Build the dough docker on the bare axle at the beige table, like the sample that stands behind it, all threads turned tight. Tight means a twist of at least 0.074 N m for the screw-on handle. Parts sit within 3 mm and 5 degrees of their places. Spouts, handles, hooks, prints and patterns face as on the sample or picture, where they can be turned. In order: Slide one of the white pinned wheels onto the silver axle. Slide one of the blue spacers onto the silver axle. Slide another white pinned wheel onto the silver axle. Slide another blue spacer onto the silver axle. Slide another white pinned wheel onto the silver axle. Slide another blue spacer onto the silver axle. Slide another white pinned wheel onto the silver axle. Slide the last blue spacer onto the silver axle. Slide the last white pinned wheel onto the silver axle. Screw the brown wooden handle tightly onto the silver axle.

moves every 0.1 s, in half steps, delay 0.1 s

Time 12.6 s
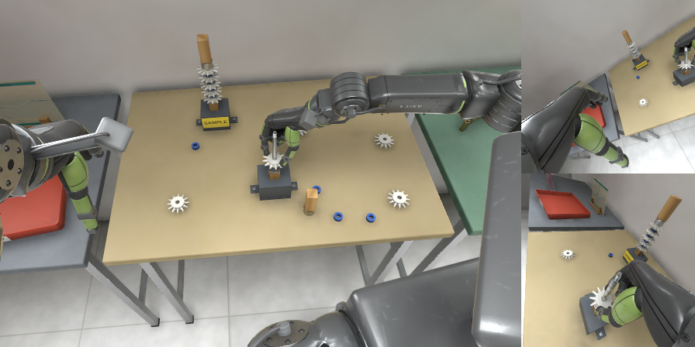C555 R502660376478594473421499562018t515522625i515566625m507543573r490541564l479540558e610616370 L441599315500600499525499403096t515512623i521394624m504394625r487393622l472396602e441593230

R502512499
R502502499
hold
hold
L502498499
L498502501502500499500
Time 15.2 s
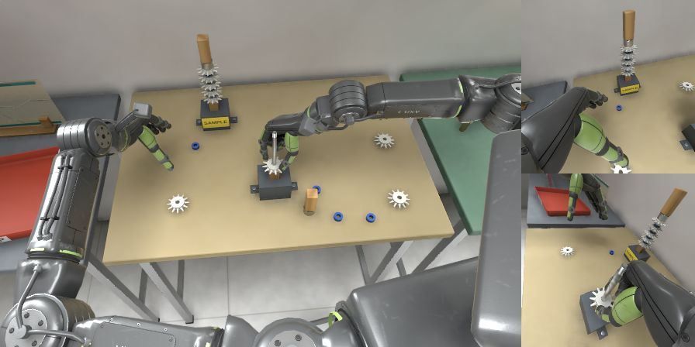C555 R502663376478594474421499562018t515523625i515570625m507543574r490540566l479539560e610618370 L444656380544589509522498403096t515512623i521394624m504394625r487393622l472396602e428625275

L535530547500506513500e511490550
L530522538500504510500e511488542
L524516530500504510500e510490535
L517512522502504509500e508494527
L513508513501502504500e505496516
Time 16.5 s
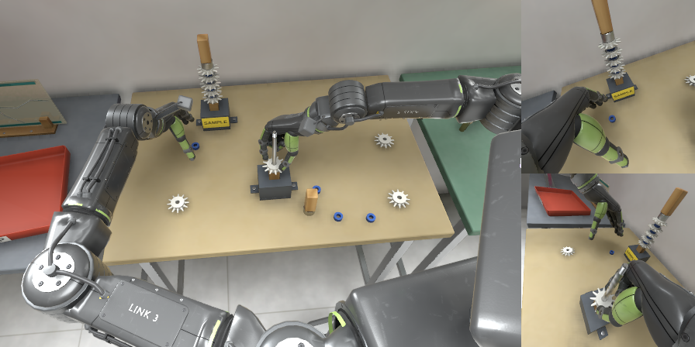C555 R502663376478594474421499562018t515523625i515570625m507543574r490540566l479539560e610618370 L452665393534594506517500402096t515512623i521394624m504394625r487393622l472396602e432621290

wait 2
Lm500502500
Li498500500m500519499r500511501l500502501
Li496500500m500544485r500542494l502524507
Li495500500m501555462r502563467l506554496
Lm502540457r503550448l507561468
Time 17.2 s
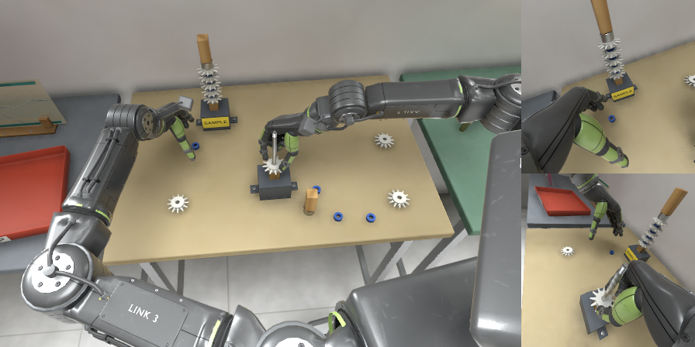C555 R502663376478594474421499562018t515523625i515570625m507543574r490540566l479539560e610618370 L452664393534594506517500402091t515512623i519394624m504417622r487410622l472403606e432621290

Li498500500m502517469l505538455
Lm501504488l501511465
Lm500501494l500500486
Rt500499500i499502501 Lt500499500i500501500m500500496r500499495l500499494
Rt500487500i499513501 Lt500488501i500511501
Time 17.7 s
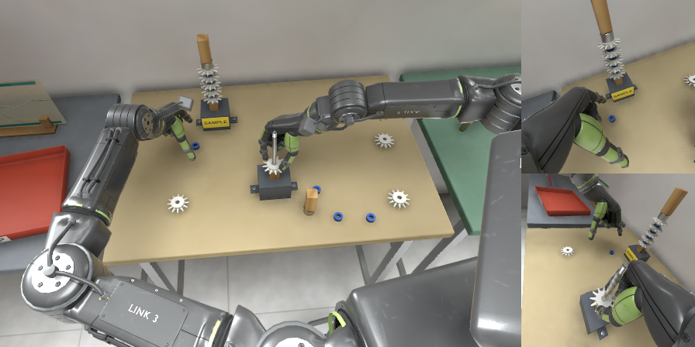C555 R502663376478594474421499562018t515523625i515570625m507543574r490540566l479539560e610618370 L452664393534594506517500402072t515512623i515395624m506457578r490460571l478462563e432621290

R502496499i500513500 Lt500486501i500513501m500500498
L503502500t500487499i500515495r500500499
R503496498 L503504500t500489493i500514487
R504490499 L502506503t500487485i500513484
R506482501 L502508503t501490484i501510488
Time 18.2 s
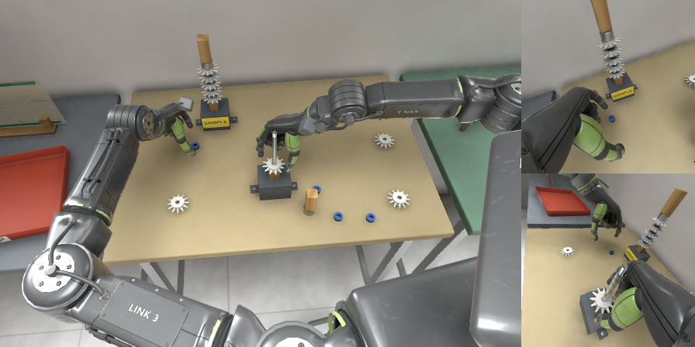C555 R502663376478594474421499562037t514511625i515583625m507543574r490540566l479539560e610618370 L453665393534594506517500402047t515497623i516413622m506456574r490459566l478461560e432622290

R512478506500502500500 L504510505t501489489i501510495
R525480508500506500500 L502512506t500497498i500499500
R547486517500514500500 L502516506t500495498i501503499m500500499r500500498l500499498
R570494526500524500500 L502518506501502502500t500496499i500503499m501500500r500501500l500499500
R589502531498528501500e578490492 L502520509m500500501r500500501
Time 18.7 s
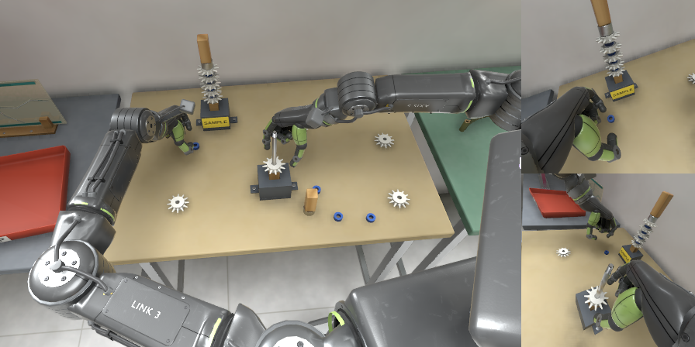C555 R508658378477594475425499566038t515510625i515583625m507543574r490540566l479539560e615616370 L452669395534594506517500402026t516481608i516425608m506457574r490460566l478461559e433623292

R596508534498530501500 L502522512m500500501r500500501
R600512535499530498500 L502524512t501498500
R600516535499528498500 L500524510
R597522535500526500500 L500522510i500502500m500500499r500500499l501500499
R594526535500524500500 L500520510t500497499i501505499m500500497r500500497l501500498
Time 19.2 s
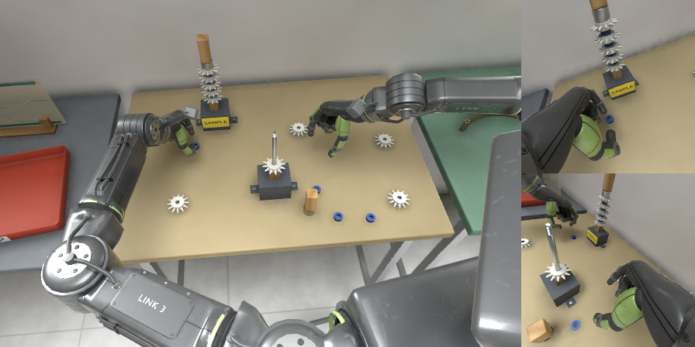C555 R533661388470594482446499584038t515510625i515583625m507543574r490540566l479539560e637616366 L452676398534594505516500401018t517476606i517430607m506457575r490460566l478460560e434626295

R594530535499522498500 L500518510t500499500i500501500m500500499r500500499l500501500
R594534535499520498500 L502516509i500498500m500500501r500500501
R593538533500518500500 L502514506t500501501l500500501
R592538532500516500500e557512462 L501510504t500501500i500499501
R588536530500514500500e550508463 L500508503
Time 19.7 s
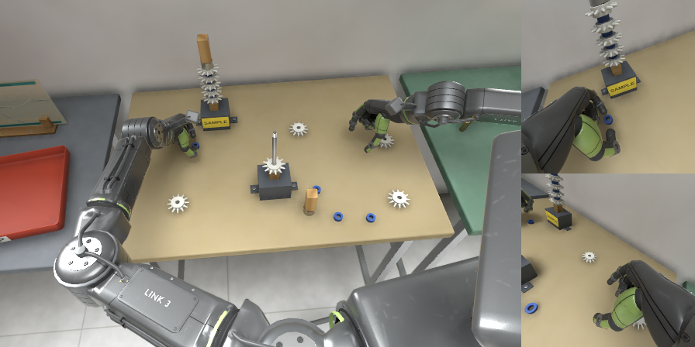C555 R558671399467594488464500593038t515510625i515583625m507543574r490540566l479539560e656621357 L452682401534594505516500401017t517475606i517430607m506457574r490460566l478461560e436629298

R581530528500512500500 L501506502
R563522521500510500500 L501504502
R542514515 L501502502
R522506508502502499500 L500500500
R508500501
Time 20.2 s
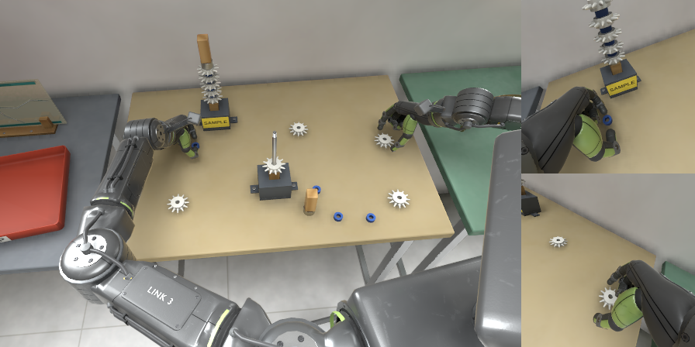C555 R577678406466594491473500596038t515510625i515583625m507543574r490540566l479539560e667623349 L452684402534594505516500401017t517476606i517431608m506457574r490460566l479461560e437630299

R500498497
hold
hold
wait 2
R498498497 L499498498
hold
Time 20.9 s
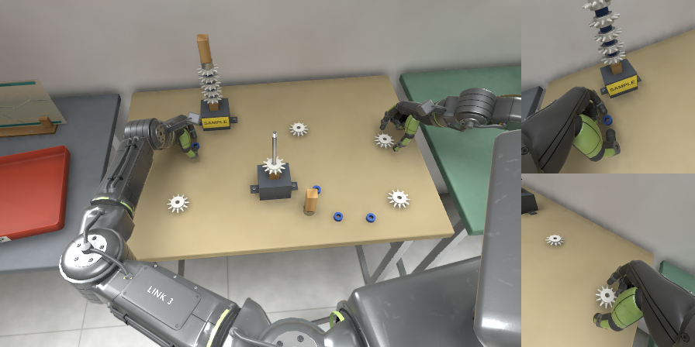C555 R578679407467594491474499596038t515510625i515583625m507543574r490540566l479539560e667623349 L452684402534594505516500401017t517476606i517431608m506457574r490460566l479461560e437630299

R500498497
hold
hold
R502506506 L501502504
R503514513 L497510512
R503524520 L495522519498500501500
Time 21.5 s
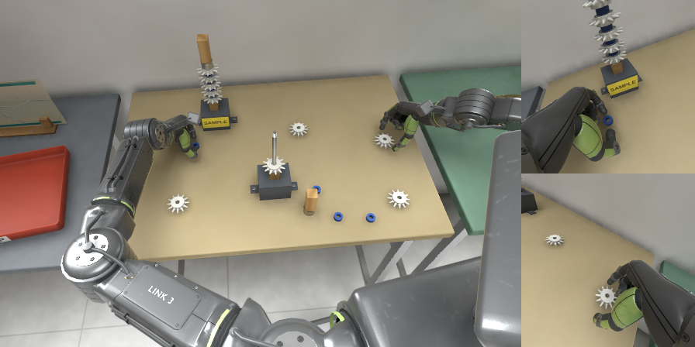C555 R578680407467594492474499596038t515510625i515583625m507543574r490540566l479539560e667623349 L452685403534594505516500401017t517476606i517431608m506457574r490460566l479461560e437630300

R504532525499502498500 L496530521
R502530516 L497528512
R501522504 L498520504
hold
R502500499 L502500496
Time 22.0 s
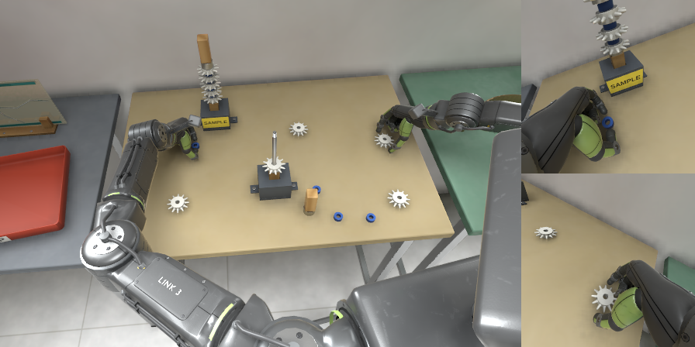C555 R578687412467594491474500597038t515510625i515583625m507543574r490540566l479539560e664626351 L451692407534594505516499401017t517476606i517431608m506457574r490460566l479461560e441634305

hold
hold
L500500500t500495500i500505500
L502502499
Li500505500
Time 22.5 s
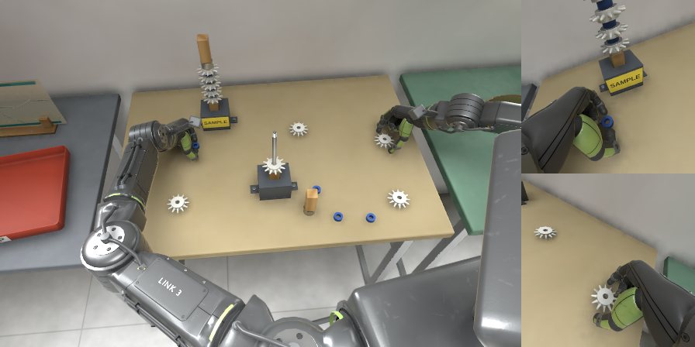C555 R578687412467594491474500597038t515510625i515583625m507543574r490540566l479539560e664626351 L451692407533594505516499401014t517473606i517433608m506457574r490460566l479461560e441634305

Li500504500
Lt500499500
Lt500498500i500502500
Lt500501500i500501499
L499496498t501499499i501504498m500500499r500500499l500500499
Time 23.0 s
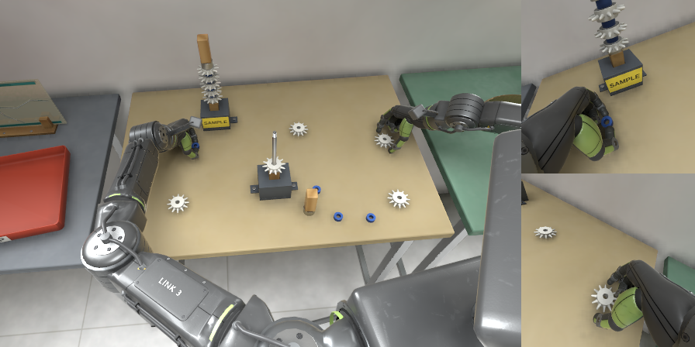C555 R578687412467594491474500597038t515510625i515583625m507543574r490540566l479539560e664626351 L451692407533594505516499401008t517470606i518437608m506457574r490460566l479461560e441635305

L499486498t501498498i501505497m500500497r500500497l501500497e500490503
L503472498i501504498e496482498
R500498497 L504462489t500496499i501504499m500500497r500500497l501500497e490480490
L507456479500502500500t499499500i500503500m500500497r500500497l500500498e485480481
L515440468m500500497r500500497l500500498e478472466
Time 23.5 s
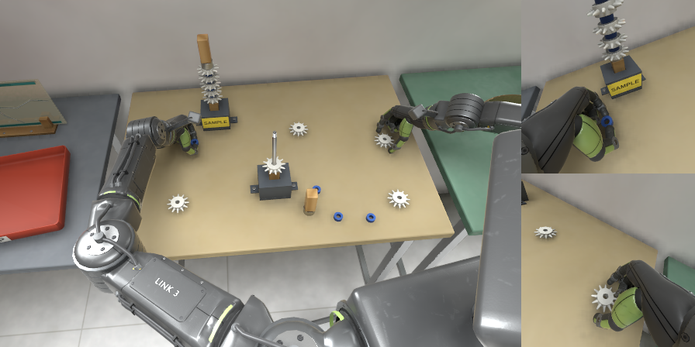C555 R578687412467594491474500597038t515510625i515583625m507543574r490540566l479540560e664626351 L451687405533594505516499401007t518469606i518438608m506457570r490460562l479461556e439631304

L524428456500504500500m500500497r500499498l500499498e475466459
L534420450500504500500t500499499e475462456
L543420451499506498500
L552424453499506498500
L559424455499506498500
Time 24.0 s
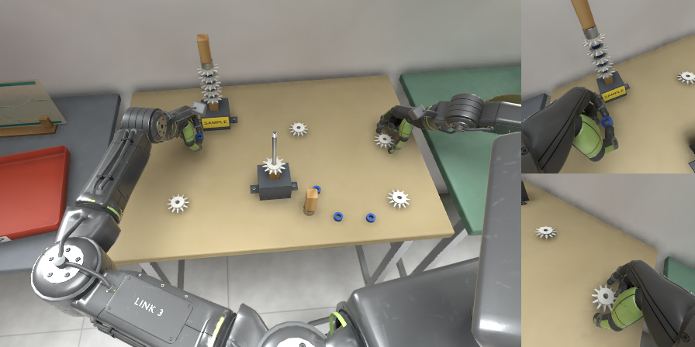C555 R578687411467594491474500597038t515510625i515583625m507543574r490540566l479539560e664627351 L459667394533594504513500401007t517469606i518438608m506456567r491459560l479460554e433623293

L566428458499506498500i501504498r499499499
L571432461499506498500t501498499m500499499
L575436463500508500500l500500499
L577438465500508500500
L579442465499508498500e506472511
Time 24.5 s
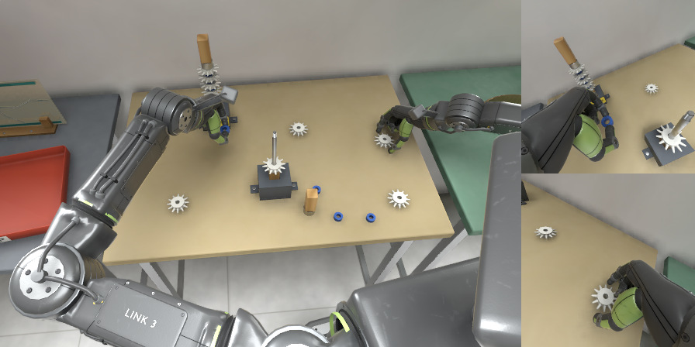C555 R578687411467594491474500597038t515510625i515583625m507543574r490540566l479539560e664627351 L478649383533594502507500400007t518469606i518438608m506456566r490458559l479460553e432616288

L579446465499508498500t499499499i500503498e507468512
L575450466499508498500t499500499m500500501l500500501e509476518
L565458469500508500500i500503499r500500501e509482518
L545468477500506500500t500499500i501504499e507484512
L528480483t501497499i501505498m500500499r500500499l501500500
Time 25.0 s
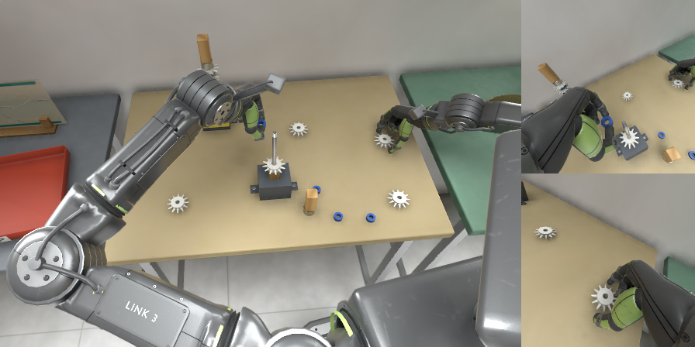C555 R578687412467594491474500597038t515510625i515583625m507543574r490540566l479539560e664626351 L496637375533594500501500400008t517470606i518438608m506456567r490458559l478460554e433609291

L513490490i501504498m500500498r500499498l501499498
Lt500500499i500502499m500500499l501500499
Lm500500501r500500501
Li500503499l500501501
L502500499l500500502
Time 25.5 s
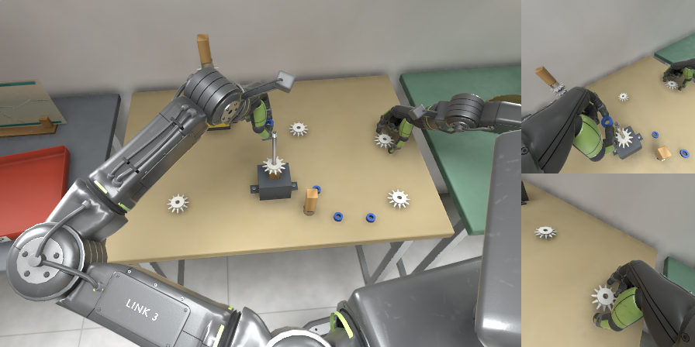C555 R578687412467594491474500597038t515510625i515583625m507543574r490540566l479539560e664626351 L500634373533594500500500400008t518470606i518438608m506456566r490458559l479459553e434608292

L510504500
L518508501
L516516500
L510524500
L504526499
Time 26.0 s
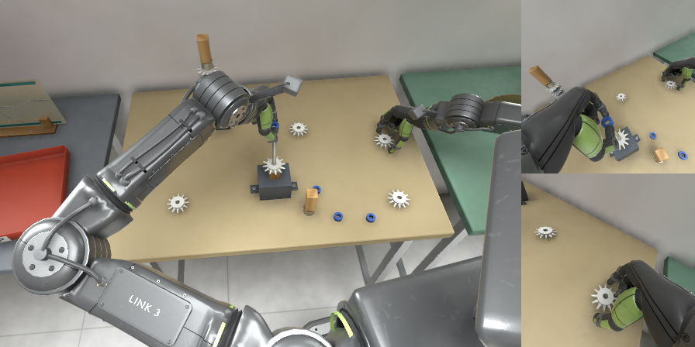C555 R578687412467594491474500597038t515510625i515583625m507543574r490540566l479540560e664626351 L502637374533594500500500400008t518470606i518439608m506456567r490458560l478459555e435608294

L500526497t500499500m500501501
L498536497
L500548497
L502562499
L500572497e498522497
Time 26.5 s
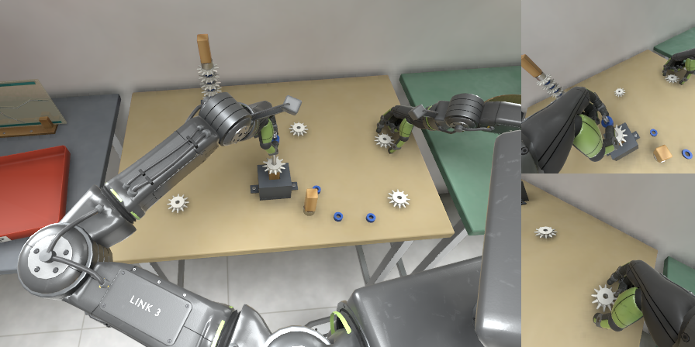C555 R578687411467594491474500597038t515510625i515583625m507543574r490540566l479539560e664626351 L503647374534594500500500400007t518470606i518439608m506457568r490458560l478459555e434613294

L500572497
L500564497
L500548497
L499530498
L499512498
